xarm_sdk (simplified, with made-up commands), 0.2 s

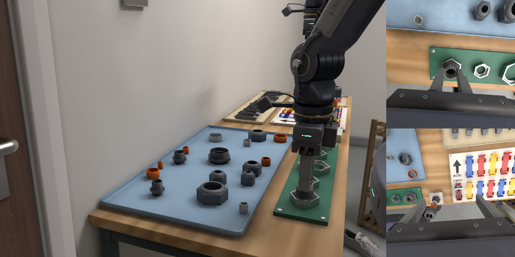R 372 -403 1056, 1 0 -100, 0 -100 0, 110. L 301 150 876, 1 0 -100, 0 -100 0, 27. Base. Camera 240 806 1164, 39 -88 -28, -91 -41 -1
right.set_servo_cartesian([371.6, -403.4, 1055.8, 180.0, -0.5, 0.0])
right.set_gripper_position(850)
left.set_servo_cartesian([301.0, 150.2, 875.6, 180.0, -0.3, 0.0])
left.set_gripper_position(207)
base.move(0.0, 0.0, 0.0)

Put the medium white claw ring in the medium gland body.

right.set_servo_cartesian([371.8, -403.3, 1055.7, 180.0, -0.4, 0.0])
left.set_servo_cartesian([301.5, 150.2, 875.2, 179.9, 0.0, 0.1])
left.set_gripper_position(323)
base.move(0.1, -0.1, 0.0)
